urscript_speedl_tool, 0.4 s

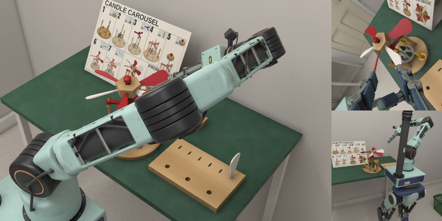R 43 722 926, -65 65 38, 75 53 39, 40. Base. Camera 1061, 0 67 75, 100 0 0

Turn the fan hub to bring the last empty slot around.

speedl(in_tool([0.121, -0.108, 0.040, -0.40, -0.51, -0.25]), a=5)
rq_move(181)
set_base([0.000, 0.000, 0.000])
